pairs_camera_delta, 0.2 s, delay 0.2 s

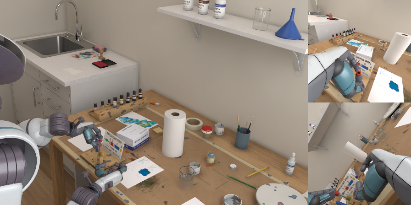R -203 282 1654, -17 -41 90, 98 2 20, 21, tips 24 29 133, 25 87 135, 8 55 93. L -258 198 1735, 59 74 32, -6 44 -90, 2, tips 24 -41 133, 27 -72 135, 9 -56 79. Base. Camera 1854, 5 -89 -44

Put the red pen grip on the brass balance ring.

R: position x=+0 y=+0 z=+0 grip=+1 thumb thumb_x=+0 thumb_y=+0 thumb_z=+0 index index_x=+0 index_y=+0 index_z=+0 middle middle_x=+0 middle_y=+0 middle_z=+0 | L: position x=-1 y=+27 z=+13 grip=-2 thumb thumb_x=+1 thumb_y=-6 thumb_z=-2 index index_x=+0 index_y=+5 index_z=-2 middle middle_x=+0 middle_y=+0 middle_z=+0 | base forward=+0 left=+0 turn_left=+0.0
